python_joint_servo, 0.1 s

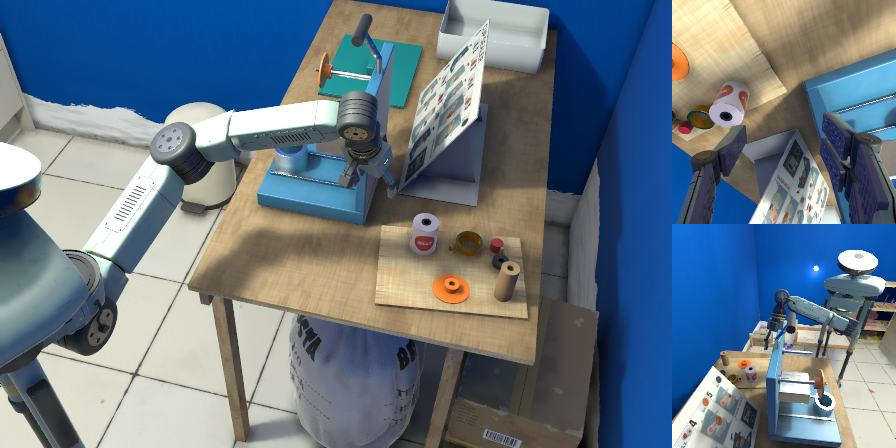R joints -23 109 73 76 96 103 118, 841 -144 205, 36 9 -93, -17 98 3, 71. Torso joints 616. Base. Camera 18 -838 1196, 50 48 -72, 71 -70 2
arm.servo_j([-0.400, 1.896, 1.271, 1.328, 1.683, 1.797, 2.059])
arm.gripper.move(0.071)
torso.move(0.616)
base.move(0.000, 0.000, 0.000)

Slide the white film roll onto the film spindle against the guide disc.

arm.servo_j([-0.283, 1.840, 1.328, 1.174, 1.699, 1.726, 2.178])
